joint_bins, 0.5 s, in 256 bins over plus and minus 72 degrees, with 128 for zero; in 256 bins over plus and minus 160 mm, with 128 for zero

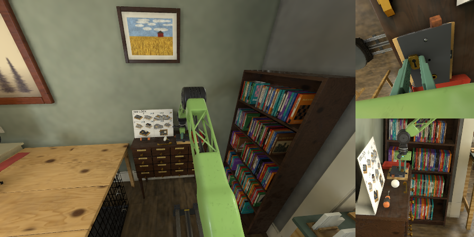R joints 10 51 81 0 48 -88, 982 -167 45, 0 0 -100, 98 -22 0, 22. Torso joints 632. Camera 28 168 744, 86 -26 -43, -29 -96 0

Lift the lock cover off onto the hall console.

128 127 127 128 130 128 0 128
